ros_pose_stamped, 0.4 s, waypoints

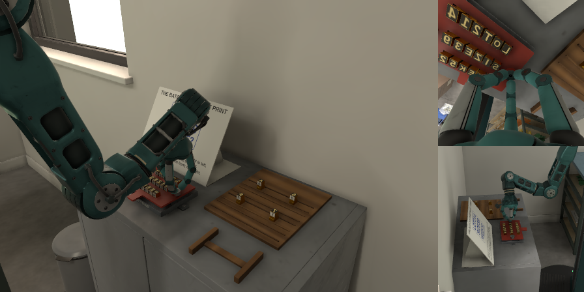R 391 158 958, 0 0 -100, 33 -94 0, 12, tips 0 -15 153, 12 7 153, -12 7 152. Base. Camera 89 -520 1426, 49 76 -43, 84 -54 0
pose: {position: {x: 0.3906, y: 0.1583, z: 0.9577}, orientation: {x: -0.986, y: -0.167, z: -0.001, w: 0.000}}
gripper: {position: 0.0121}
thumb: {thumb_x: 0.0000, thumb_y: -0.0149, thumb_z: 0.1531}
index: {index_x: 0.0125, index_y: 0.0072, index_z: 0.1526}
middle: {middle_x: -0.0119, middle_y: 0.0069, middle_z: 0.1523}
base: {forward: 0.0000, left: 0.0000, turn_left: 0.000}

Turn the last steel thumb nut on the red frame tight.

pose: {position: {x: 0.3902, y: 0.1586, z: 0.9506}, orientation: {x: -0.982, y: 0.189, z: -0.001, w: -0.001}}
gripper: {position: 0.0131}
thumb: {thumb_x: 0.0000, thumb_y: -0.0149, thumb_z: 0.1524}
index: {index_x: 0.0125, index_y: 0.0068, index_z: 0.1526}
middle: {middle_x: -0.0135, middle_y: 0.0076, middle_z: 0.1529}
base: {forward: -0.0002, left: 0.0000, turn_left: 0.000}
